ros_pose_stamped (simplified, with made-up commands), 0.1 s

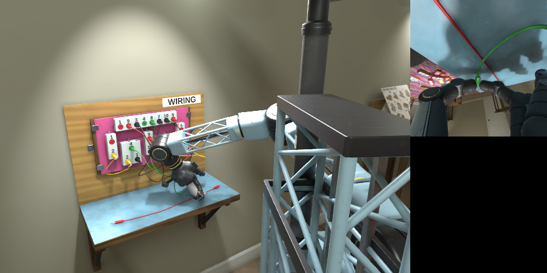R -332 641 770, 53 22 -82, -16 98 15, 4, tips 0 -16 158, 30 119 161, 0 12 160, -30 116 165. Base. Camera -307 -419 1342, -1 96 -29, 100 0 -1
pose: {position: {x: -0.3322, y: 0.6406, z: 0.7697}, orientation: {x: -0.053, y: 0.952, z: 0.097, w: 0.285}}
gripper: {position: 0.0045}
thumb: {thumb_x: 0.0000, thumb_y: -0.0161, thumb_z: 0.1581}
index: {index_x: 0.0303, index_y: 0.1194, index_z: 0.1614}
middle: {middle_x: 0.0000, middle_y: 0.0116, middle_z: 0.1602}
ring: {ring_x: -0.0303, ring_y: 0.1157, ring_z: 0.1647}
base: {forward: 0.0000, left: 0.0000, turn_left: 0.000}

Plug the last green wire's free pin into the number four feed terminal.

pose: {position: {x: -0.3195, y: 0.6120, z: 0.7822}, orientation: {x: -0.052, y: 0.952, z: 0.096, w: 0.285}}
gripper: {position: 0.0000}
thumb: {thumb_x: 0.0000, thumb_y: -0.0001, thumb_z: 0.1480}
index: {index_x: 0.0303, index_y: 0.1114, index_z: 0.1674}
middle: {middle_x: 0.0000, middle_y: -0.0133, middle_z: 0.1432}
ring: {ring_x: -0.0303, ring_y: 0.1107, ring_z: 0.1687}
